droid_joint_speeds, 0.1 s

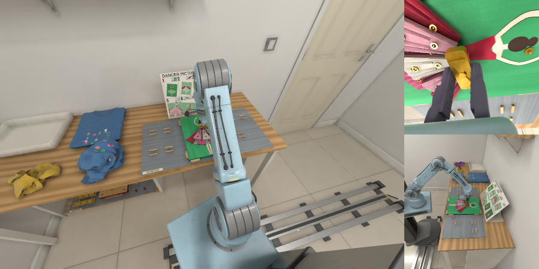R joints 14 40 -7 97 -7 51 68, 567 -172 71, -2 -1 -100, 97 -25 -2, 21. Torso joints 458. Base. Camera 10 146 665, 59 -33 -73, -49 -87 0

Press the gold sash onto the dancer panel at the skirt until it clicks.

[-0.01, 0.01, 0.00, 0.00, 0.00, -0.01, 0.01, 0.84, 0.000, 0.000, 0.000, 0.00]
